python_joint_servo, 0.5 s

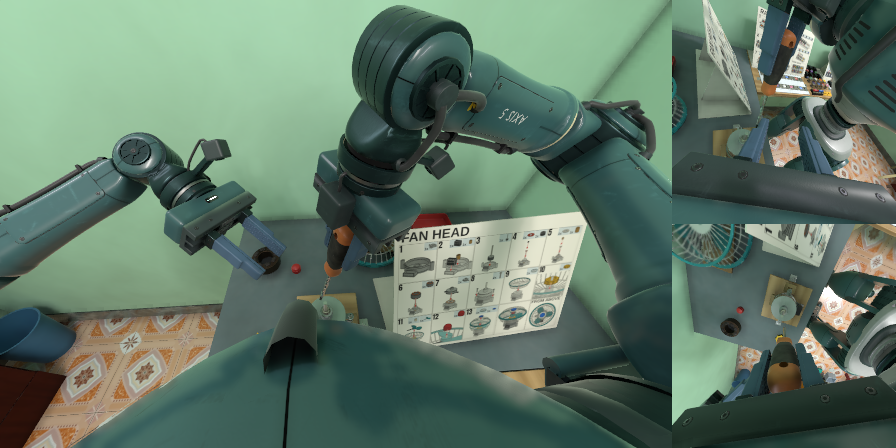R joints 89 29 -65 131 -78 98 -14, 283 -44 1123, 2 20 -98, -89 -44 -11, 33. L joints 62 48 -60 114 133 -80 -51, 300 63 1098, -55 -69 -48, -83 50 24, 42. Torso joints 445. Base. Head -8 48. Camera 107 -11 1371, 66 -9 -74, -14 -99 0
right.servo_j([1.558, 0.505, -1.138, 2.281, -1.359, 1.709, -0.238])
right.gripper.move(0.033)
left.servo_j([1.081, 0.831, -1.046, 1.988, 2.317, -1.391, -0.883])
left.gripper.move(0.042)
torso.move(0.445)
base.move(0.000, 0.000, 0.000)
head.move(-0.141, 0.836)

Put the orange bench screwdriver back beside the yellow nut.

right.servo_j([1.468, 0.491, -1.081, 2.324, -1.447, 1.659, -0.919])
right.gripper.move(0.000)
